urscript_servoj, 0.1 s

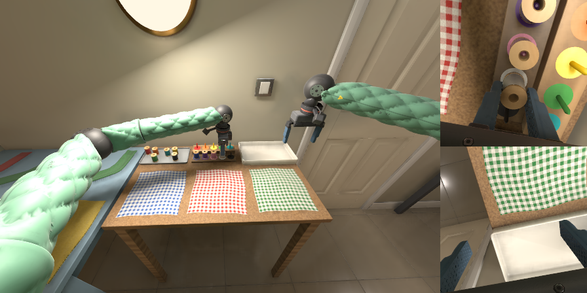R joints 96 67 -85 119 -83 98 -128, 656 -360 194, 0 0 -100, 0 100 0, 110. L joints 83 23 -84 96 83 -93 -18, 774 -43 55, 0 0 -100, 100 -1 0, 29. Torso joints 557. Base. Camera 151 -7 532, 81 -3 -58, -4 -100 0
servoj([1.6762, 1.1668, -1.4845, 2.0712, -1.4526, 1.7079, -2.2277]) # right
rq_move(0) # right
servoj([1.4421, 0.4083, -1.4711, 1.6812, 1.4491, -1.6271, -0.3182]) # left
rq_move(187) # left
set_torso([0.557])
set_base([0.000, 0.000, 0.0000])

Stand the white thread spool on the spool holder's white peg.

servoj([1.6748, 1.1671, -1.4854, 2.0718, -1.4542, 1.7062, -2.2277]) # right
servoj([1.4423, 0.4095, -1.4829, 1.6806, 1.4477, -1.6152, -0.3186]) # left
rq_move(201) # left
set_torso([0.558])
set_base([0.000, 0.000, 0.0001])
